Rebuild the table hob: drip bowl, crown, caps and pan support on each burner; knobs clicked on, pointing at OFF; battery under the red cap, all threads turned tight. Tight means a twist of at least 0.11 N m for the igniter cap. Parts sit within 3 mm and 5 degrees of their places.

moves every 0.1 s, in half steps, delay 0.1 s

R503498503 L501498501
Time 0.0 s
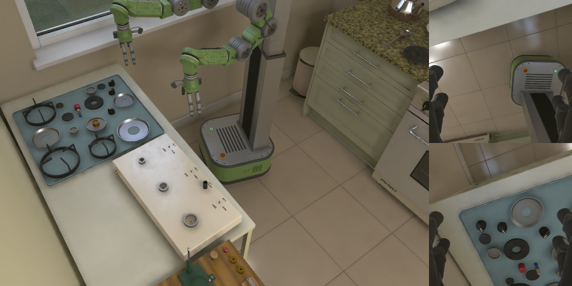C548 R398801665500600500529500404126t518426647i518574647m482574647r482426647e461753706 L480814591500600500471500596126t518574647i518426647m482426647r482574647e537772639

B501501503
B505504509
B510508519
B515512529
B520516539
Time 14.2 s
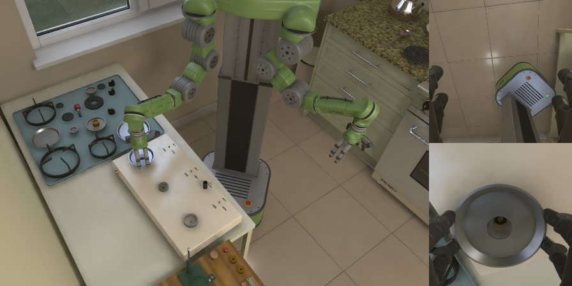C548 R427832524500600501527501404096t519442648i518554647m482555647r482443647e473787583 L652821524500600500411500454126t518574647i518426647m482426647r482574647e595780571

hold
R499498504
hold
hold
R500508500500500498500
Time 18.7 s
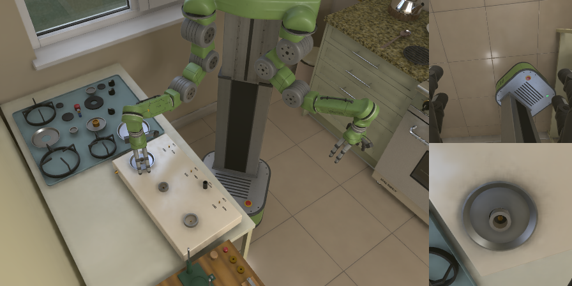C548 R427832524502600502527501404126t518401629i518599631m482600630r482400630e472787582 L652821524500600500411500454126t518574647i518426647m482426647r482574647e595780571

hold
R494496521t500506506i500494504m500494504r500506504
R484492554i500494504
R474490585i500494503m500494503r500506503
R469494602t500504504i500495503m500495503r500505503
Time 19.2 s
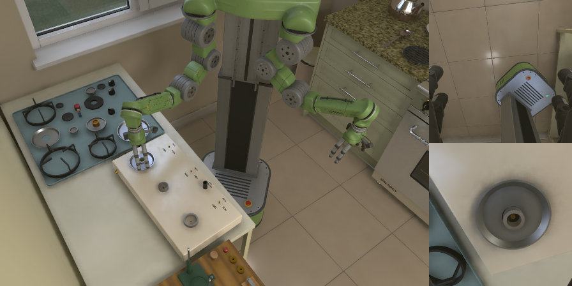C548 R425831531502600501527501404126t518405633i518596632m482597632r482404633e473787585 L652822524500600500411500454126t518574647i518426647m482426647r482574647e595780571

R468498606t500502501i500499500m500499500r500501500
R468502606500500502500t500506504i500494504m500494504r500506504e525492543 Le500502500
R467504606t500501500i500498501m500497501r500502501
R468506606m500498501
R468510608
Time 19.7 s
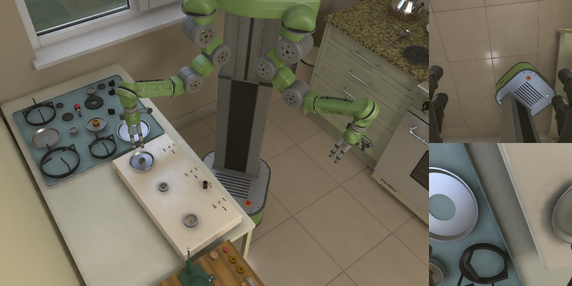C548 R416831559501600500527500404126t518410636i518591635m482591635r482409636e479786598 L652821524500600500411500454126t518574647i518426647m482426647r482574647e595781571

R466512608
R470512600500500502500
R474512589
R480510563
R491504529
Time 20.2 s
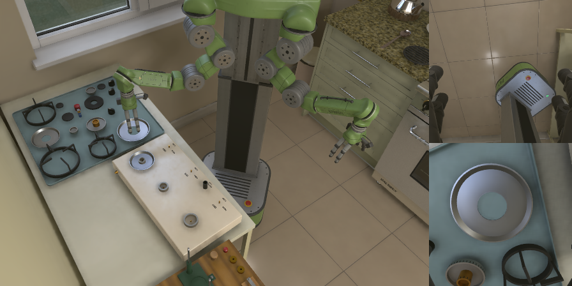C548 R409834584500600499527499404126t518408635i518592635m482591635r482409635e482786603 L652821524500600500411500454126t518574647i518426647m482426647r482574647e595781571

hold
R500500500
hold
R500514500
R500536502
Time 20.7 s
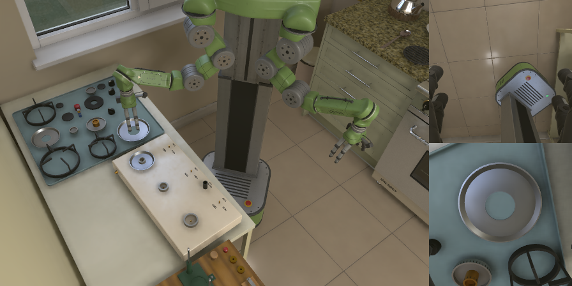C548 R408835586500600500527500404126t518408635i518592635m482591635r482409635e481787603 L652821524500600500411500454126t518574647i518426647m482426647r482574647e595781571

R500558502
R500572502
R500572502
R500564502
R500550500
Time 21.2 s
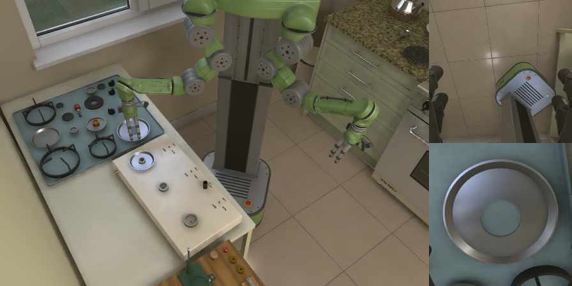C548 R408851586501600500527500404126t518408635i518592635m482591635r482409635e482793603 L652821524500600500411500454126t518574647i518426647m482426647r482574647e595781571

R500536500
R502522502
hold
R502504500i500499501
hold
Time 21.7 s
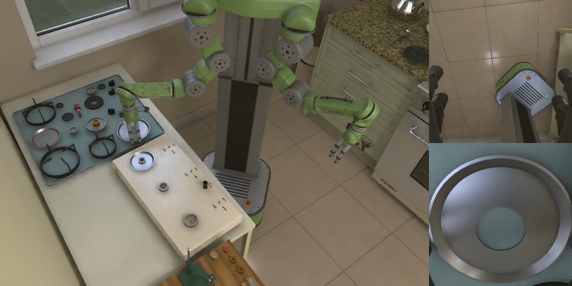C548 R408858586500600499527499404126t518408635i518593634m482591635r482409635e483795603 L652821524500600500411500454126t518574647i518426647m482426647r482574647e595781571

Ri500498501
Rt500505504i500494505m500495504r500505504
Rt500510508i500488508m500489508r500511508
Rt500511508i500488508m500488508r500512508
Rt500512507i500487508m500488507r500512507
Rt500500499i500485509m500501500r500501500
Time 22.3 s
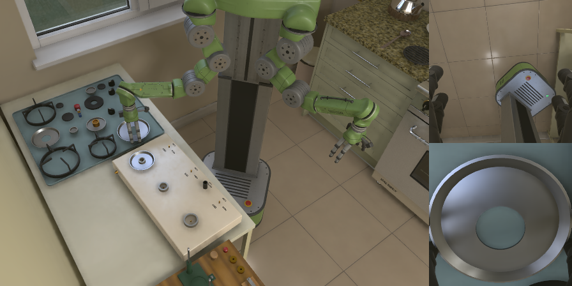C548 R408857586500600498527498404126t518416641i518590637m482584641r482417641e482795603 L652821524500600500411500454126t518574647i518426647m482426647r482574647e595781571

Rt500504501i500490505m500491504r500508503
Rt500513505i500476510m500474509r500523508
Rt500524508i500461512m500458510r500538510
Rt500526508i500457512m500454510r500542509
R501510504m500452510
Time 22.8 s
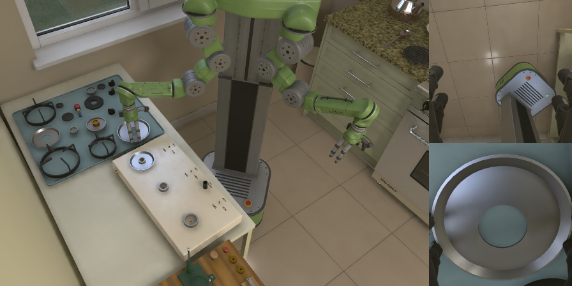C548 R408857585500600498527498404126t518422644i518585640m482584641r482422644e482795603 L652822524500600500411500454126t518574647i518426647m482426647r482574647e595781571

Ri500463510m500451510
Rt500523506i500461510m500456510r500539507
Rt500522505i500461509m500458508r500538506
Rt500517504i500466508m500464507r500532506
Rt500500499i500485505m500498500r500508502
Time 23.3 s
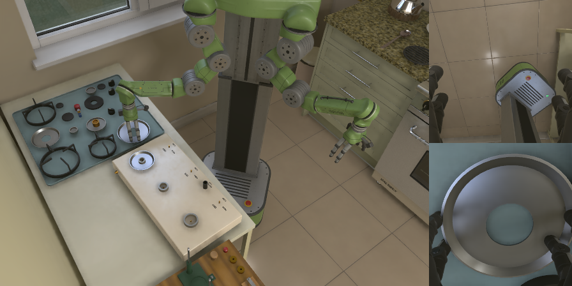C548 R407855586499600498527498404111t519436648i518563648m482561649r482437649e482795603 L652822524500600500411500454126t518574647i518426647m482426647r482574647e595781571

Rt500476490i500526490m500526490r500477490
Rt500471487i500534487m500535486r500469486
Ri500529486m500536483r500469484
Ri500513492m500526484r500484491
Ri500511493m500514490r500494496
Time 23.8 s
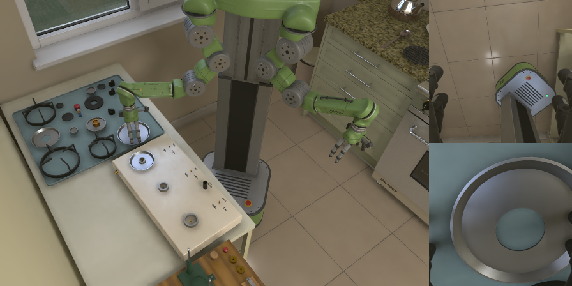C548 R407858587500600499527499404126t519410636i518584639m482588638r482410636e483796603 L652821524500600500411500454126t518574647i518426647m482426647r482574647e595781571

Rt500499499i500509494m500510492r500500501
Ri500510495
Ri500510494m500507495
Ri500511494m500507495r500501500
Ri500511493m500506495
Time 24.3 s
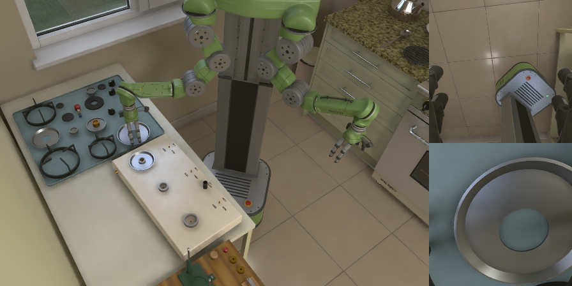C548 R407858587500600499526499404126t519409635i518588637m482594634r482408635e483795603 L652821524500600500411500454126t518574647i518426647m482426647r482574647e595781571

Rm500505496
Rm500504497
Ri500510493m500499500
R505490497m500498501
R503466496m500498501
R503438496i500509494m500499501
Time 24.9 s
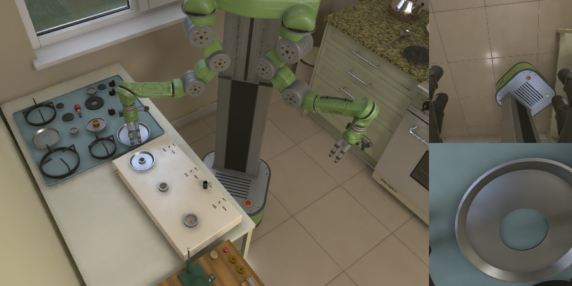C548 R408856586500600499526499404126t519409635i518594633m482592634r482409635e483795603 L652821524500600500411500454126t518574647i518426647m482426647r482574647e595781571

R500416498i500499501
R500412502i500496502
R500420502i500495503
R500444502
R498474502
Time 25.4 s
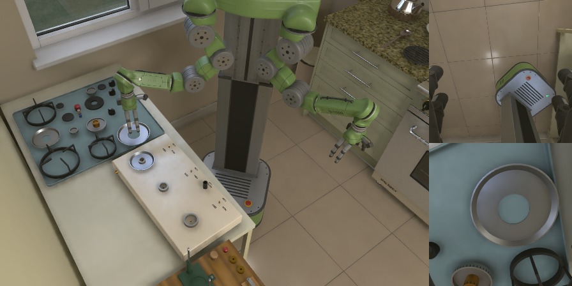C548 R408836586499600500527500404126t519409635i518593634m482592635r482409635e482789603 L652821524500600500411500454126t518574647i518426647m482426647r482574647e595781571

hold
R500500500
hold
R501512492
R504530478
